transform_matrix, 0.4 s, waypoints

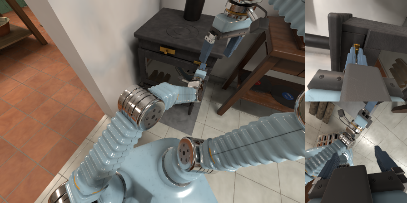R 317 -362 815, 0 0 -100, 0 -100 0, 94. L 453 -469 632, 71 -71 0, 1 1 -100, 8. Camera 39 -26 1068, 53 -19 -83, -33 -94 0
right matrix: 1.000 0.000 -0.003 0.317 0.000 -1.000 0.002 -0.362 -0.003 -0.002 -1.000 0.815; gripper: 0.094
left matrix: -0.707 0.009 0.707 0.453 -0.707 0.010 -0.707 -0.469 -0.013 -1.000 -0.001 0.632; gripper: 0.008

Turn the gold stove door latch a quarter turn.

right matrix: 1.000 0.000 -0.001 0.317 0.000 -1.000 0.001 -0.362 -0.001 -0.001 -1.000 0.815
left matrix: -0.707 0.011 0.707 0.452 -0.707 0.008 -0.707 -0.468 -0.014 -1.000 0.002 0.632; gripper: 0.024
